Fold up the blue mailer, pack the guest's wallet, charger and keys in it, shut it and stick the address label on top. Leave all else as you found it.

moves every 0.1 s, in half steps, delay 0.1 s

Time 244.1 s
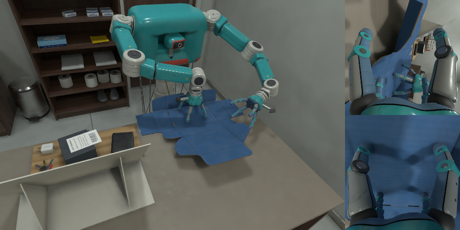C541 R535672458500600499537500593126t500428623i573500623m500573623r427500624e464606460 L589653436429537441524433429126t500573623i572500623m500428623r427500623e619619538

L491510484507494506500
hold
Rr505500501 L501502497
hold
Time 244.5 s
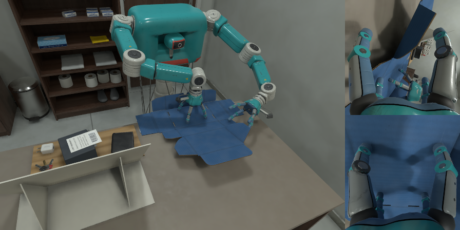C541 R535672458500600500537500593126t500428623i573500623m500573623r427500624e464606460 L587656433430537439532440427126t500573623i572500623m500428623r427500623e615620535

hold
L492500497
L480500493
L465498489
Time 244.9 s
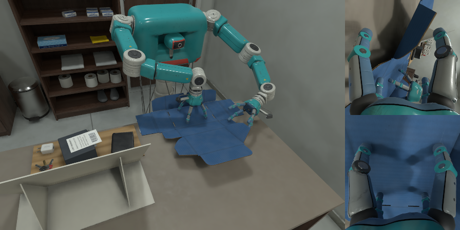C541 R535672458500600500537501593126t500427623i572500623m500573623r427500623e464606460 L586656432430537439531440427126t500573623i572500623m500428623r427500623e615620535

Rt500504502 L448498485
L441498484e488494488
Rr506500502 L441498484499500498500
L447496484
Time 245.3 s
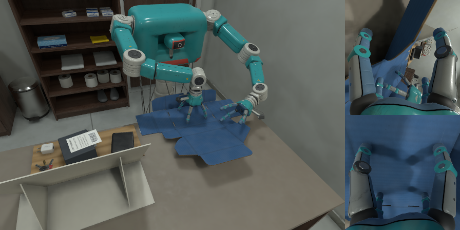C541 R535672458500600500537501593126t500427624i572500623m500573623r427500623e464606460 L575656429430537439531439427126t500573623i572500623m500428623r427500623e613619533

L452498484497502499500
Ri488500504 L462492492493506494500
Rt500504501 L473482507486514488500
Rr505500503 L484476522479524483500
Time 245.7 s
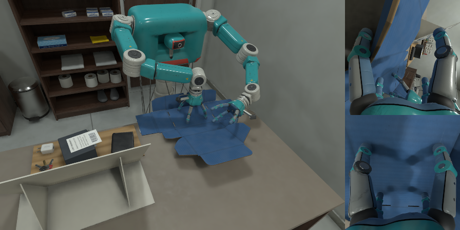C541 R535672458500600499537501593126t500427624i572500623m500573623r428500623e464606460 L565654428429538440527436428126t500573623i572500623m500428623r427500623e610619530

L490476533473530479500
L496480537470532476500
L498486540470532476500
L500492541468532477500
